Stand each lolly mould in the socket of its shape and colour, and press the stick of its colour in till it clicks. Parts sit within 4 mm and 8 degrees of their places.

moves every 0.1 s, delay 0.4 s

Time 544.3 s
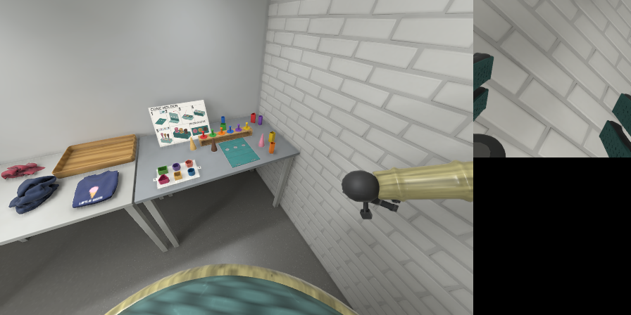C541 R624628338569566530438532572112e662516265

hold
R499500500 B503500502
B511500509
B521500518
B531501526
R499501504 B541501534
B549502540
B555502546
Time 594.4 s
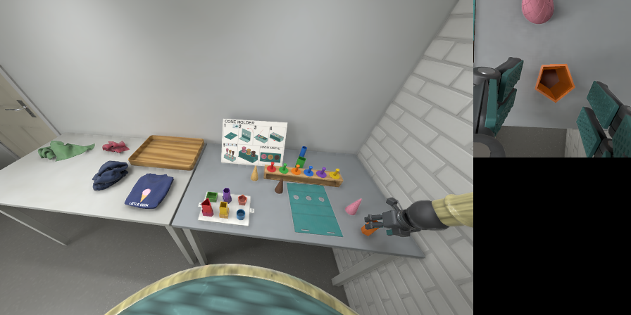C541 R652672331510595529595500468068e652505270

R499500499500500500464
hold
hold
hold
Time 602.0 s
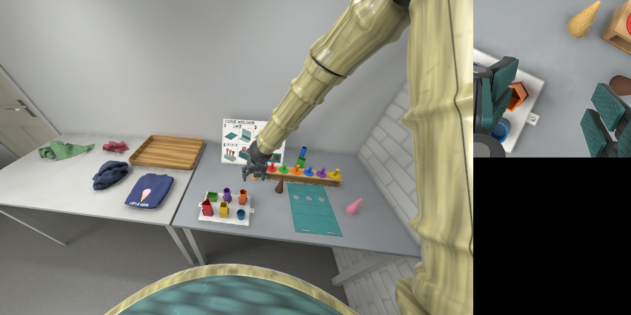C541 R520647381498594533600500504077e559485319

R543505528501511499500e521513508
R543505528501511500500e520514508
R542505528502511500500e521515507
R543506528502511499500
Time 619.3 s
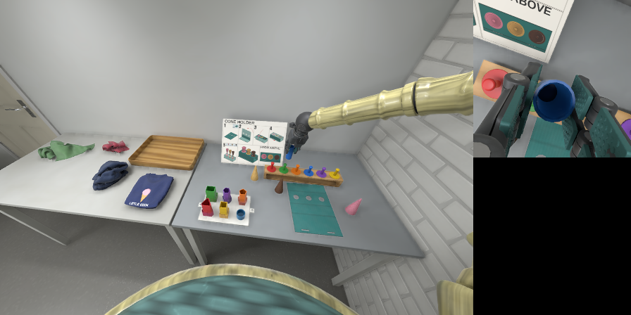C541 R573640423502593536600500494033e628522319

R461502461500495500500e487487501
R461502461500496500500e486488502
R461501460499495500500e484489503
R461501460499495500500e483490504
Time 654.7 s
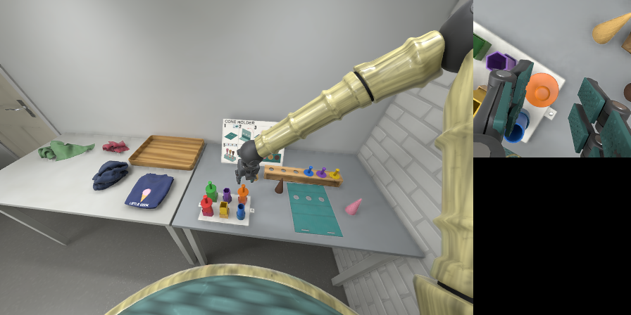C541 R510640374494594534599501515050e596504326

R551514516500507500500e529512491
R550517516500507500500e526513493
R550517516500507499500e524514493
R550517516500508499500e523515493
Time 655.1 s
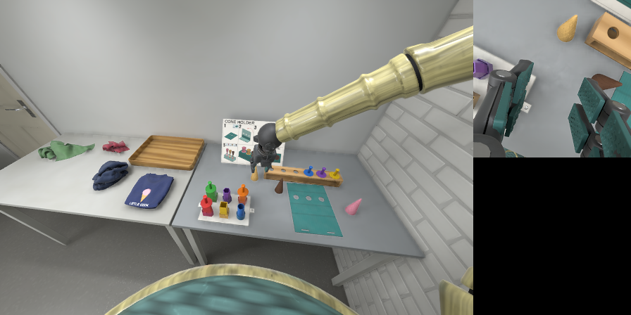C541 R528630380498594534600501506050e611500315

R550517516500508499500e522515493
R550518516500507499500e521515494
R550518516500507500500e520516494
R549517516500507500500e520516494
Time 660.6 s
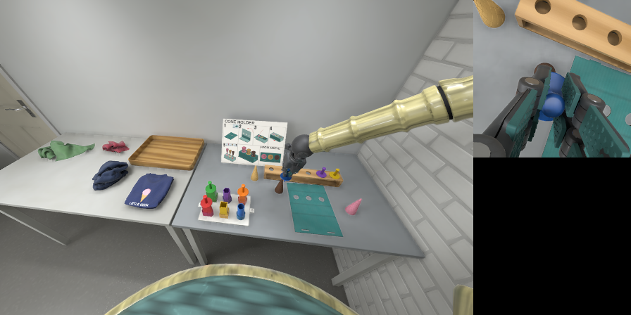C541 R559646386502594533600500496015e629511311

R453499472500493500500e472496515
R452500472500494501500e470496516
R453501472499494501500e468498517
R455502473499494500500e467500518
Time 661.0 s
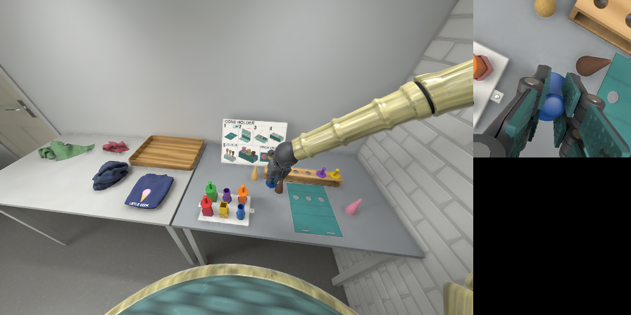C541 R539645373498594533600500507015e619508316

R459504476500495500500
R469507482
R480509489
R491506495
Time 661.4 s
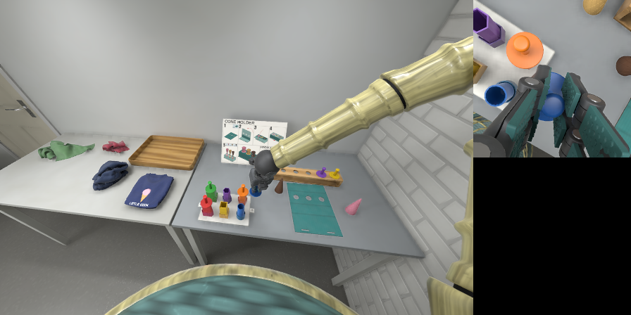C541 R518645361495594532599500517015e605506323

hold
hold
hold
hold
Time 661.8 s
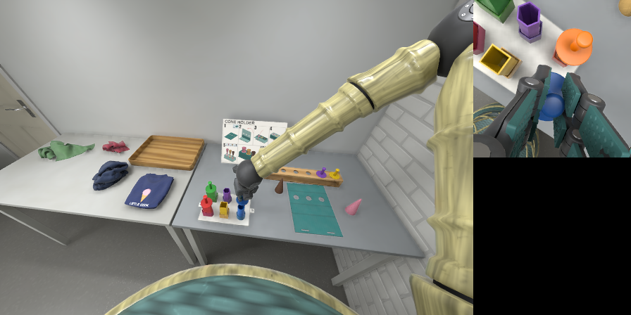C541 R505648353494594532598499521015e593508330

hold
R501500500
hold
hold
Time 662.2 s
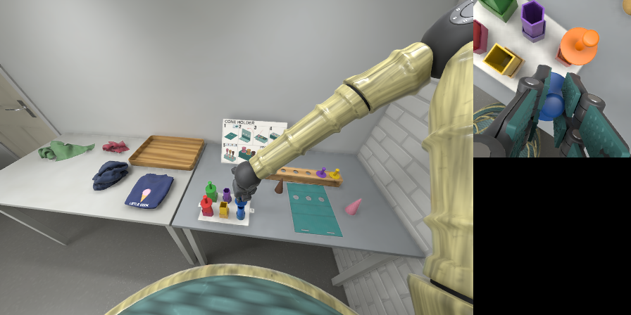C541 R504648352493594532598500521015e592508330

hold
R500504500
R499509500
R499514500
R500517500
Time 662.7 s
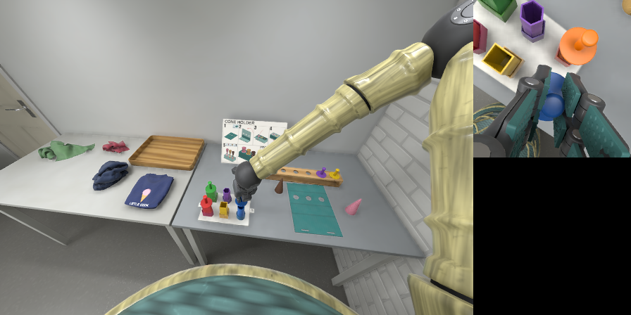C541 R504648353493594532598500521015e592508330

R500518500
R500518500
R500514500
R499511499
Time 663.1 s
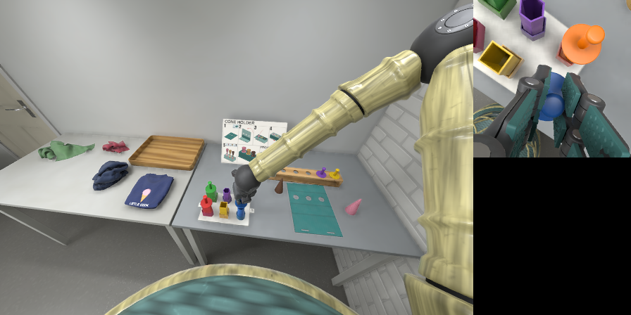C541 R504653352493594532598500521015e591511332

R499510499
R500511499
hold
hold
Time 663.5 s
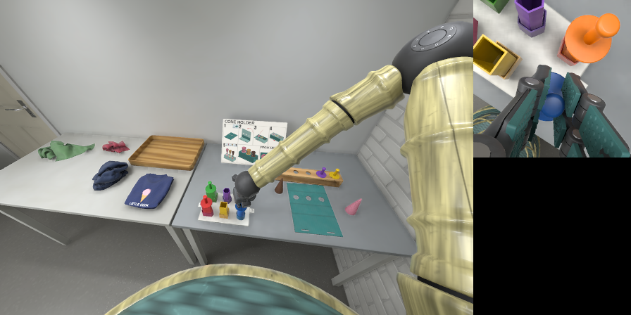C541 R504659353493594532598500521015e590517337

R500506499
R500502499499500500527
R500501500
R500500500
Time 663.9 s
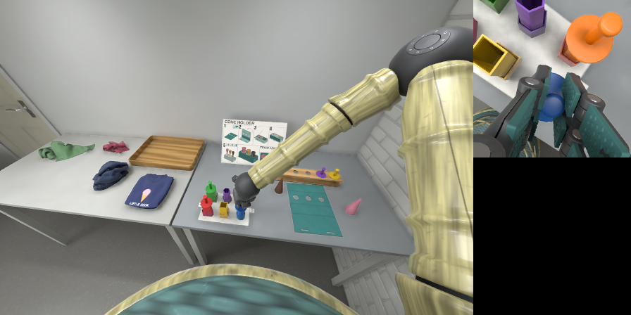C541 R504660353493594533598500521015e590519338

hold
R500497499
R500489500
R500478500500501500508
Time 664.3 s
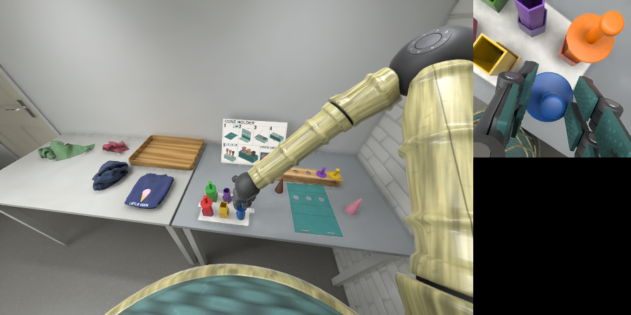C541 R504661353493594533598500521042e590519337

R500464500500502500500
R500454500500503500500e508465473
R504448502500504500500e514463467
R509448504500504500500e518466464
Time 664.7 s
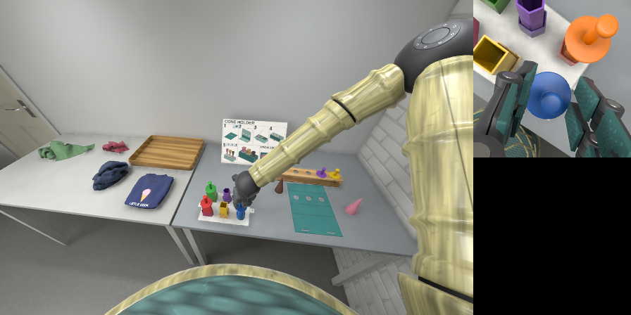C541 R504657352493594532598500521042e591517336

R519452508500505500500e526472464
R530460512500506500500e534482465
R540475517500506500500e538493470
R547490520500506499500e538503477
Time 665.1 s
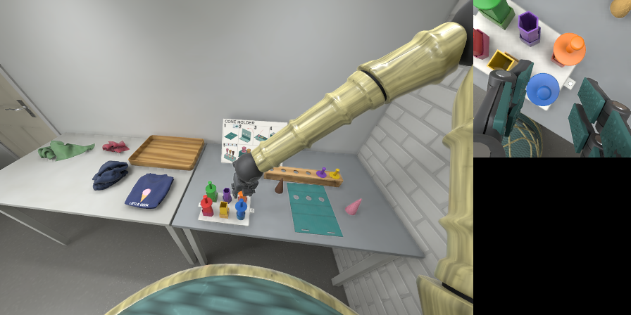C541 R505637353494594533599500516050e595502325

R549502522500506499500e536510484
R549510522500507500500e533513488
R548515520500507500500e529515491
R548517520501507499500e527516492
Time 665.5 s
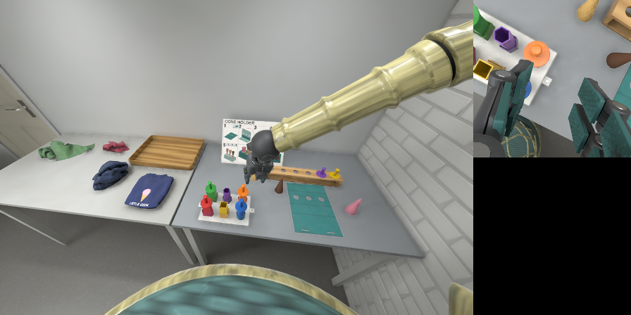C541 R519622359497594533600500508050e609494310

R549518521501507499500e525517492
R548517520500507499500e523516492
R547516520500507499500e522516493
R548517520501507499500e521516493
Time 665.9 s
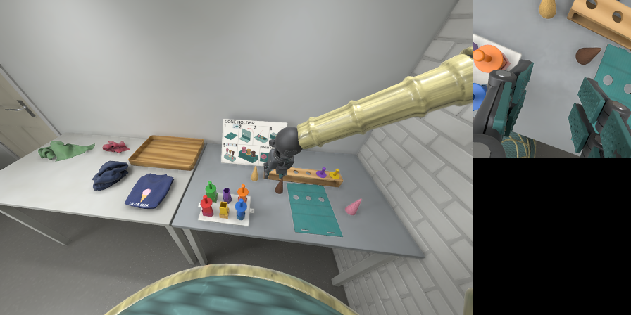C541 R541627368500594533600501498050e624499304

R548517520501507500500e519516493
R548517520501507500500e518516493
R548517520501507499500e517517494
R547516520500507499500e515517496
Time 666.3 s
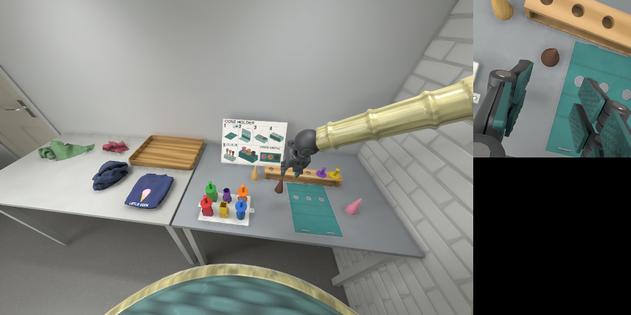C541 R562635377504594533599500488050e635507300

R547516520500506499500e514516497
R547516520501506500500e513516497
R547517520501506500500e512517498
R547517520500505499500e510516499
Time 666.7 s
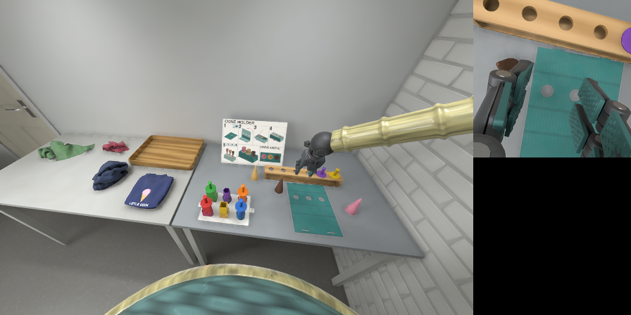C541 R583642386507594533597500478050e644514297

R546516520500505499500e509516500
R542514518501504499500e508516501
R533510514501503499500
R522507509
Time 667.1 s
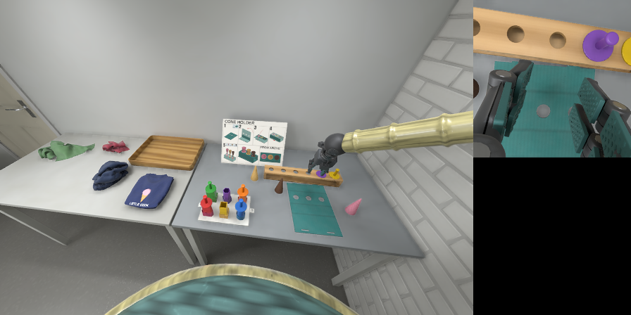C541 R604650395510594532595500469050e650522296

R509503505
hold
R499499500
hold
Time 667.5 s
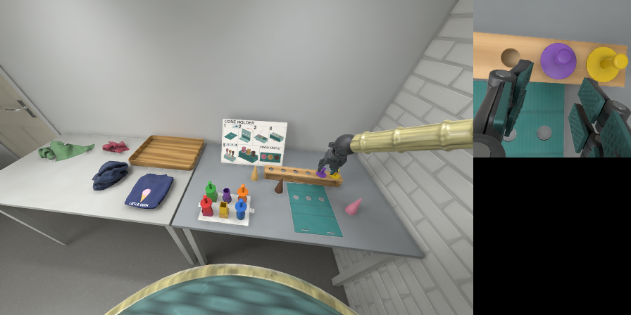C541 R620655401512594532593500464050e653529296

R500501501
R502506507
R504514515
R506522520e495518519
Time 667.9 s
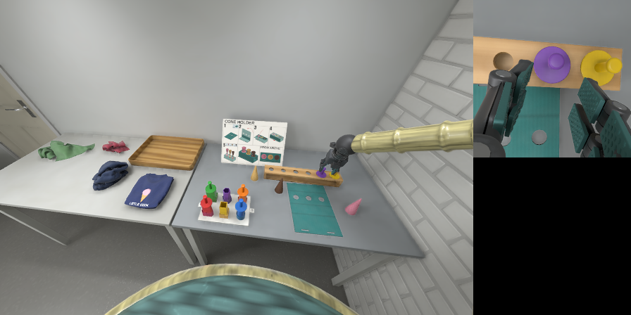C541 R622656403513594532593500464050e653529296

R507527522
R507524516
R503517509
R500507503
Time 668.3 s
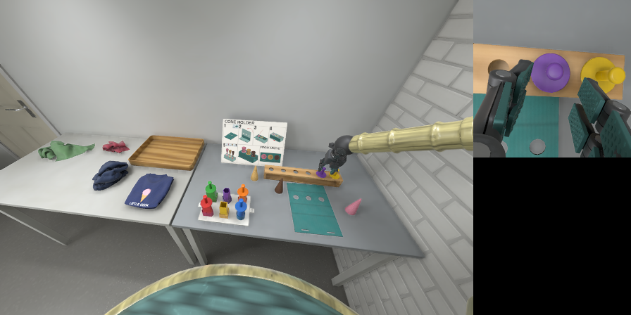C541 R624661407513594532593500464050e652531300

hold
hold
R500499500500500500460
R500500500500500500460
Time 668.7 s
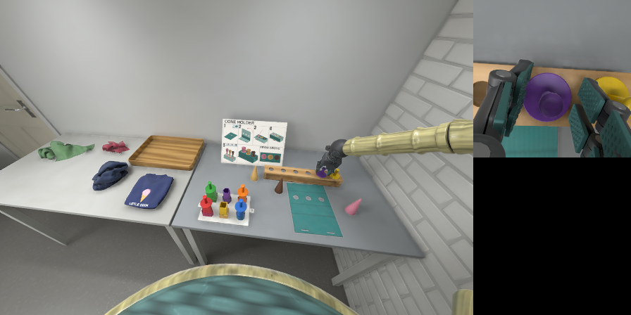C541 R626670413513594532593500464050e649539307

R499499500500501500460
R499499500500501500471
hold
hold
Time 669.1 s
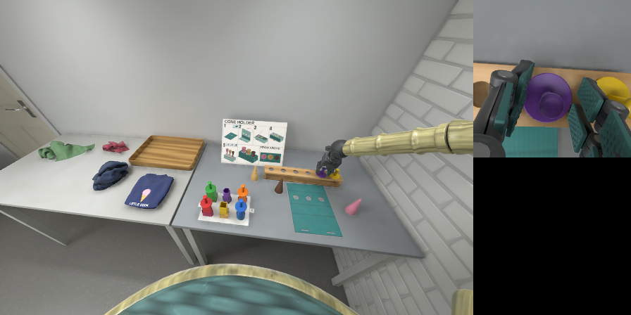C541 R626670413513594532593500464040e649539307

R500498499
R500489499
R499478500e504492490
R495469499500499500500
R490464497500498500500
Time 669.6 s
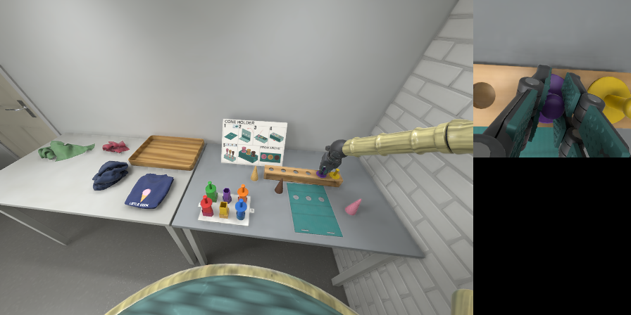C541 R626670413513594532593500463015e649539307

R476467492500497500500e498480490
R461474489500496500500e495481495
R452480487500495500500e490482501
R449485486499494500500e487483504
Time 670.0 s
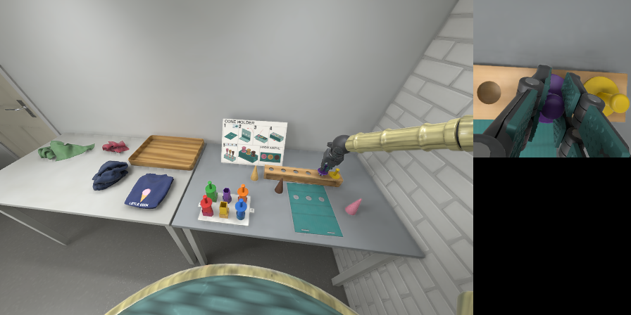C541 R626662413513594532593500464015e650535304

R447490484499494500500e486485506
R447491485500494500500e485486508
R447492485500493501500e484487509
R447493484499493501500e482488511
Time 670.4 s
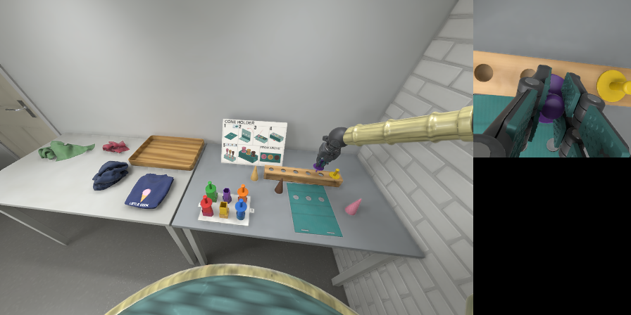C541 R611650409511594534595500469015e648526301

R447493484499493500500e481488512
R447493485500492500500e480489512
R447493485500492500500e478490513
R447493485500493501500e477490514
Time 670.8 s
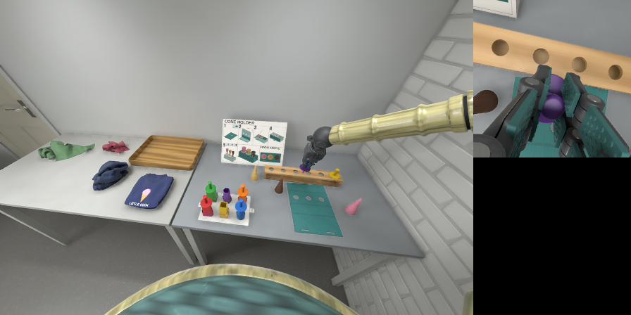C541 R589646402508594534598500478015e641520305

R447495485500493501500e475491515
R447496486500492500500e474492516
R446497486500492500500e472494517
R446497486500492501500e471494517
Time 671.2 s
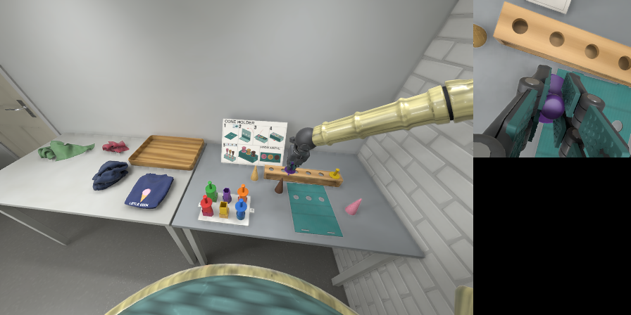C541 R566643395504594535599499489015e632514310

R447498487499493501500e469495518
R446499487499493500500e466496519
R446502488500493500500e464499519
R446503489500493501500e464501519
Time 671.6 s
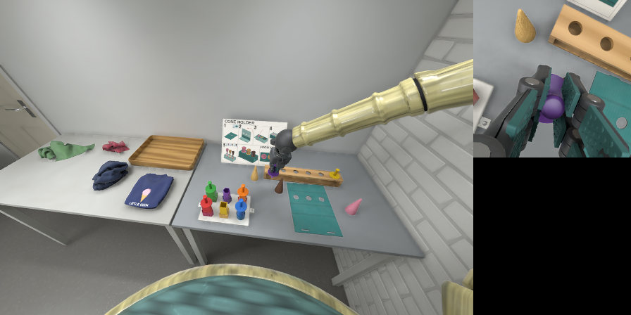C541 R542641389500594535600499501015e620511317

R447504489500494501500e462502519
R447507489500494500500e460504519
R449510490500494500500e460507519
R453510491500495501500e463508517
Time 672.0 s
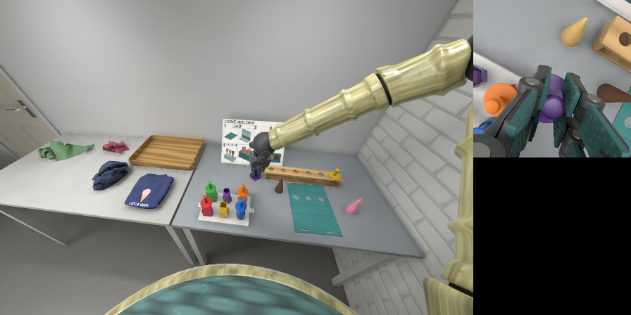C541 R522640384497594534600499510015e604509325

R465511493e472509513
R479511495e482508509
R491507498e492505505
R498502499500499500500e499502502
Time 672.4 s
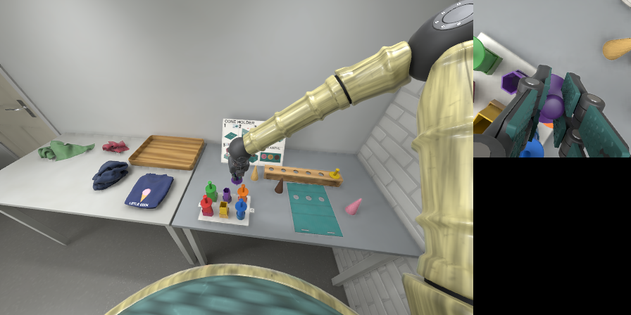C541 R499643379494594534598499519015e587510334

hold
hold
R500505500
R500510500501500500500
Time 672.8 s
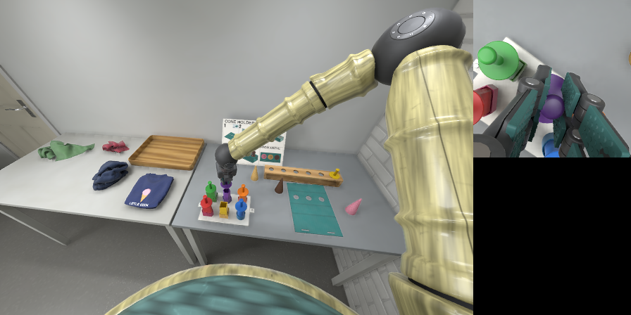C541 R485648376492594534597500522015e578513338

R500515500
R500517500
R500518500
R501517500
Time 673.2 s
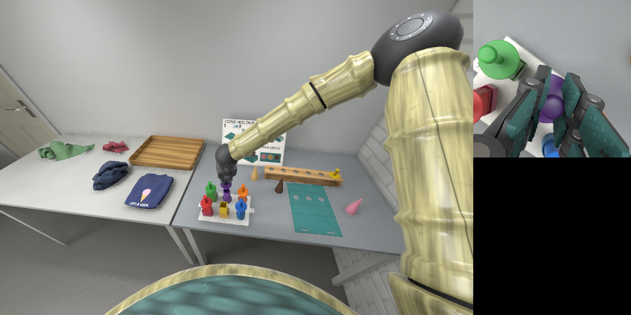C541 R486649376492594533597500523014e578514338

R500515500
R500512500e500510505
R500510499e501510505
R500511499
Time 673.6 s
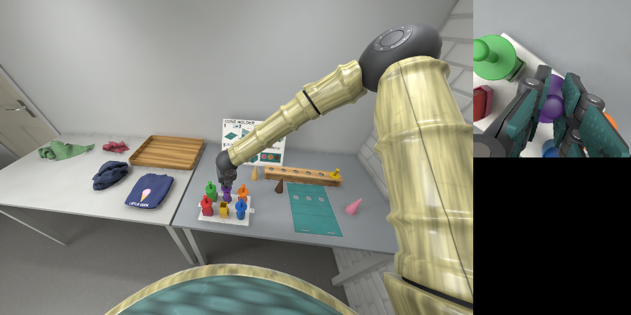C541 R486655376492594534597500523014e575518341

hold
hold
R500506500
R500501500499500500527
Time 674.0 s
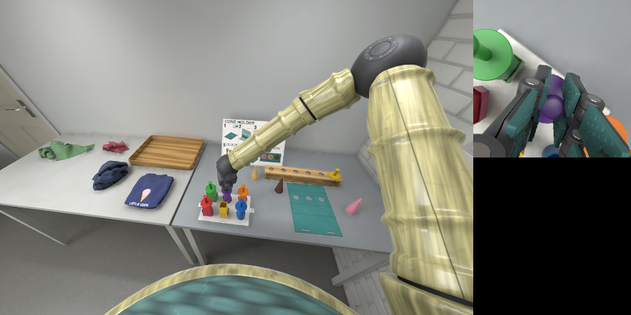C541 R486660377492593535597500523014e575522343

R500500500
hold
hold
R500497499
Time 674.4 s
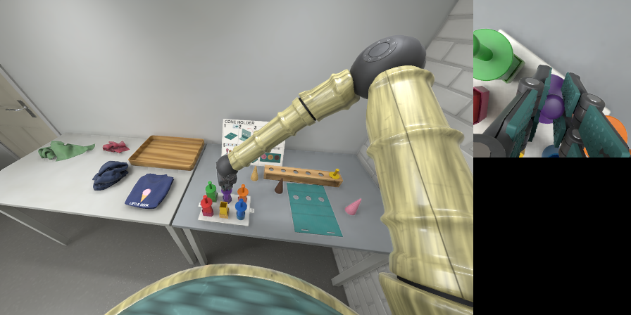C541 R486660377492593535597500523014e575522343

R500490500
R500480500500501500508
R502466500500502500500e509478486
R505455500500503500500e514472480
